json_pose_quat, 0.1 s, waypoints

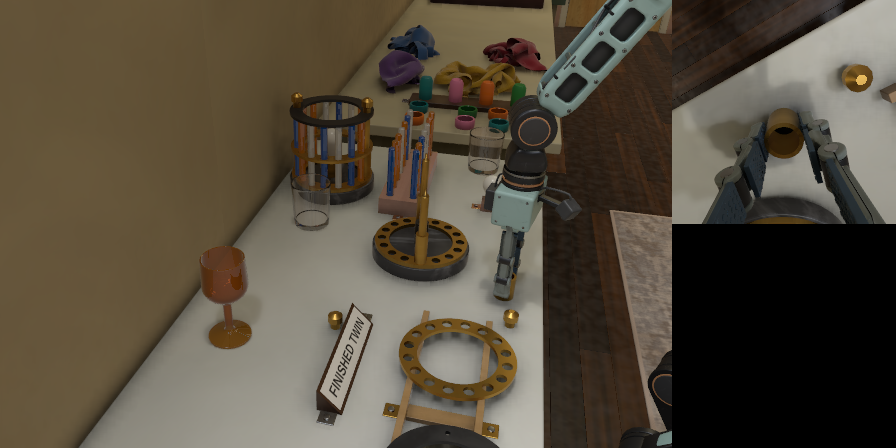R 430 245 35, 0 0 -100, -18 98 0, 32. Base. Camera 98 1124 669, 54 -67 -51, -78 -62 0
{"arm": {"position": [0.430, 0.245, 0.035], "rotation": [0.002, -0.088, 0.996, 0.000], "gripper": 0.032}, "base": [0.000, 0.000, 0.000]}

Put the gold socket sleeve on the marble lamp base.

{"arm": {"position": [0.430, 0.244, 0.052], "rotation": [0.002, -0.083, 0.997, 0.000], "gripper": 0.000}}
